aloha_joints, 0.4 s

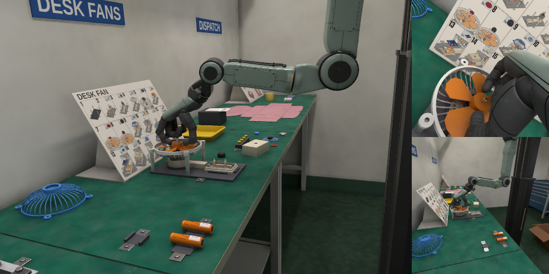R joints -11 -3 102 -7 -63 15, 554 95 875, 0 3 -100, 100 -3 0, 23, tips 22 27 128, 22 86 130, 8 52 89, -13 48 79. Torso joints 782. Base. Camera 88 969 1156, 38 -89 -25, -93 -37 -6
[-0.200, -0.053, 1.782, -0.124, -1.098, 0.259, 0.20, 0.022, 0.027, 0.128, 0.022, 0.086, 0.130, 0.008, 0.052, 0.089, -0.013, 0.048, 0.079, 0.782, 0.000, 0.000, 0.000]

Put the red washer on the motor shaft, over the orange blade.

[-0.200, -0.050, 1.834, -0.121, -1.153, 0.251, 0.20, 0.022, 0.027, 0.128, 0.022, 0.086, 0.130, 0.008, 0.052, 0.089, -0.013, 0.048, 0.080, 0.782, 0.000, 0.000, 0.000]
